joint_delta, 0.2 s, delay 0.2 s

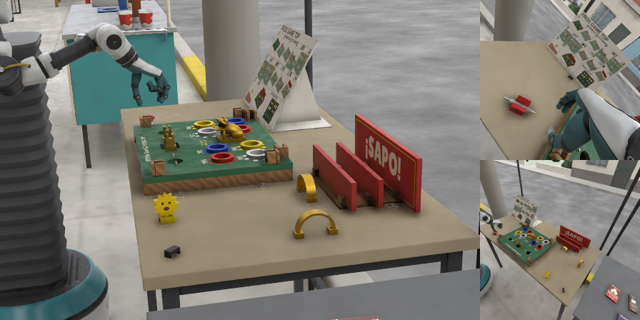R joints 8 31 107 39 -75 -9, 476 -334 110, 1 0 -100, 95 32 1, 49, tips 15 16 124, 24 80 125, 6 80 125, -10 40 66, -21 39 59. Torso joints 424. Base. Camera 370 -2446 600, 16 94 -31, 98 -19 -4

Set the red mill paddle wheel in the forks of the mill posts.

R502349536402430417501t500498500i500499500m500500501r500500501l500500501 B500500500
